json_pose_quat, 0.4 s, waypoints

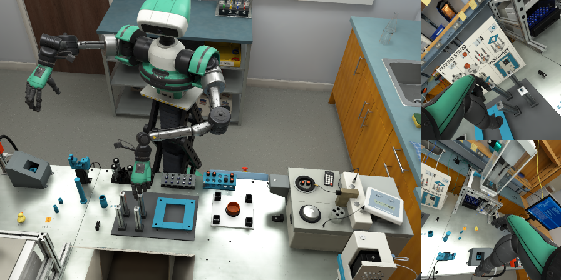R 573 -207 503, 0 0 -100, 100 0 0, 96, tips 15 -12 123, 21 106 124, 4 106 125, -13 107 122, -28 104 102. L 595 193 197, 0 1 -100, -93 -37 -1, 45, tips 15 -6 124, 16 -87 125, 6 -44 74, -10 -40 66, -22 -39 60. Base. Camera 1394 839 1468, -66 -28 -70, -43 90 4
{"right": {"position": [0.573, -0.207, 0.503], "rotation": [0.000, -0.707, -0.707, 0.000], "gripper": 0.096, "thumb": [0.015, -0.012, 0.123], "index": [0.021, 0.106, 0.124], "middle": [0.004, 0.106, 0.125], "ring": [-0.013, 0.107, 0.122], "little": [-0.028, 0.104, 0.102]}, "left": {"position": [0.595, 0.193, 0.197], "rotation": [0.005, -0.828, 0.561, 0.002], "gripper": 0.045, "thumb": [0.015, -0.006, 0.124], "index": [0.016, -0.087, 0.125], "middle": [0.006, -0.044, 0.074], "ring": [-0.010, -0.040, 0.066], "little": [-0.022, -0.039, 0.060]}, "base": [0.000, 0.000, 0.000]}

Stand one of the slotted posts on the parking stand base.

{"left": {"position": [0.596, 0.192, 0.187], "rotation": [0.005, -0.828, 0.561, 0.001], "gripper": 0.038, "thumb": [0.015, -0.011, 0.124], "index": [0.016, -0.082, 0.125], "middle": [0.007, -0.044, 0.074], "ring": [-0.010, -0.040, 0.065], "little": [-0.021, -0.039, 0.060]}}
